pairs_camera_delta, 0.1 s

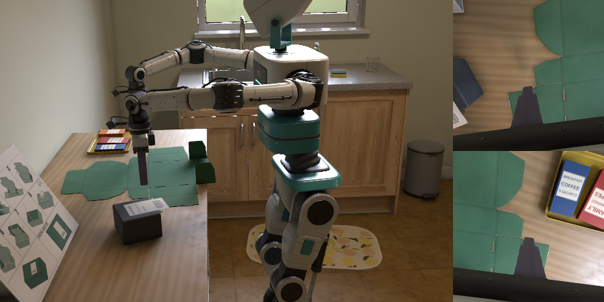R -339 -50 2042, 3 94 35, -17 -34 93, 0. L -264 96 1645, 3 94 35, -17 -34 92, 0. Base. Camera 727, -2 -94 -35

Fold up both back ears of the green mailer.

R: position x=+0 y=+0 z=+0 rotation rx=+0.1 ry=-0.1 rz=+0.4 grip=+1 | L: position x=+0 y=+0 z=+0 rotation rx=-0.2 ry=-0.2 rz=+0.3 grip=+1 | base forward=+0 left=+0 turn_left=+0.0
